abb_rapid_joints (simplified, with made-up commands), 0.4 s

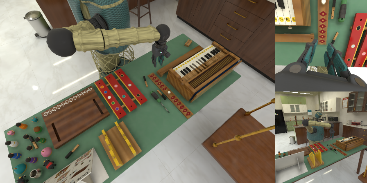R joints 134 43 59 118 118 77 94, 619 -146 190, 0 1 -100, -52 -85 -1, 32. Torso joints 455. Base. Camera 904 -714 890, -31 38 -87, 79 62 -1
MoveAbsJ [133.6,43.1,58.6,117.7,118.1,77.2,94.5], v10, fine, tool0;
g_MoveTo 31.7;
Set_torso [455.1];
Set_base [0.0,0.0,0.0];

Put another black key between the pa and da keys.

MoveAbsJ [135.4,52.1,54.4,126.1,113.4,77.1,98.6], v300, fine, tool0;
Set_base [-0.2,0.0,0.0];
